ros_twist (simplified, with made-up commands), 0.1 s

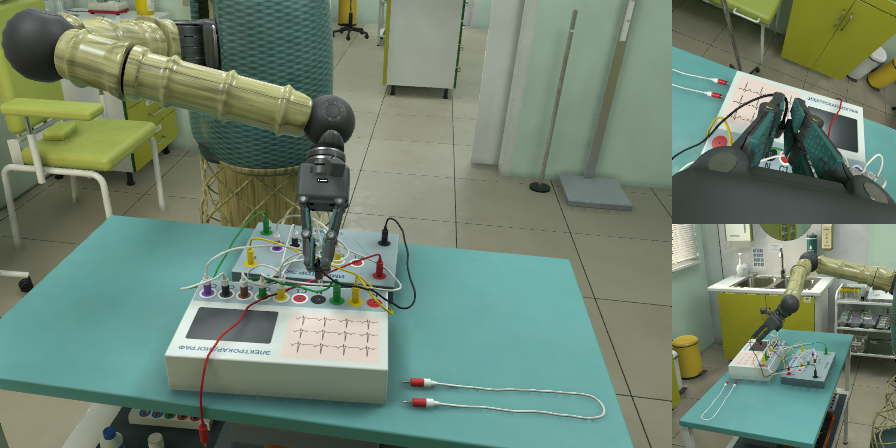R 848 -49 180, 66 -23 -71, -33 -94 0, 12. Camera 1601 -225 664, -85 23 -48, 25 97 2

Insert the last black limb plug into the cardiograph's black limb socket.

twist: {linear: {x: -0.004, y: -0.001, z: -0.087}, angular: {x: 0.02, y: 0.10, z: 0.04}}
gripper: {position: 0.000}
